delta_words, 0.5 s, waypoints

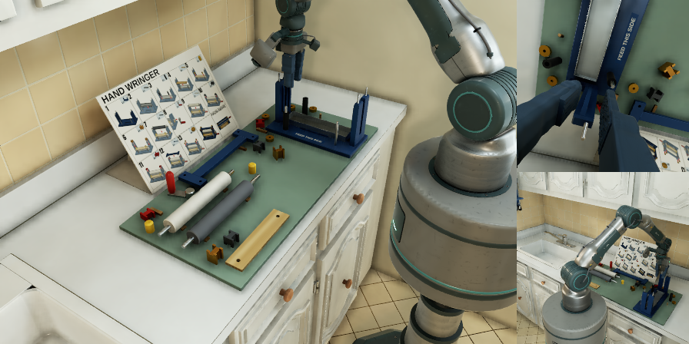R 85 667 1365, -2 100 1, -55 0 -84, 29. Base. Camera 852, -1 60 80, 100 2 0

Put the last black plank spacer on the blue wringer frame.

R right 60 down 52 away 83 ccw 41 tipright 1 B500500500
